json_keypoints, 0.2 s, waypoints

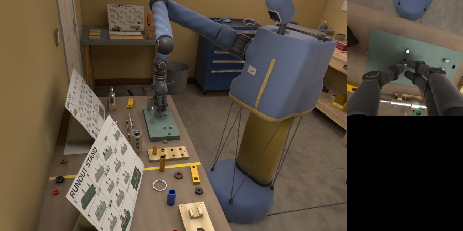R 653 -252 86, 0 6 -100, 22 97 6, 2, tips 0 -14 176, 15 13 178, -15 8 177. Base. Camera 1386 780 845, -53 -65 -53, -80 59 8
{"arm": {"points": [653.7, -258.4, 206.2, 651.1, -262.1, 85.8, 655.9, -241.0, 87.0], "thumb": [0.0, -13.6, 176.2], "index": [15.2, 12.7, 178.4], "middle": [-15.2, 8.3, 177.0]}, "base": [0.0, 0.0, 0.000]}

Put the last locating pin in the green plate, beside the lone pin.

{"arm": {"points": [653.2, -257.8, 200.8, 650.7, -260.6, 80.4, 655.1, -241.2, 81.5], "thumb": [0.0, -10.2, 174.6], "index": [15.2, 6.9, 176.4], "middle": [-15.2, 8.1, 176.8]}, "base": [0.1, 0.0, 0.001]}
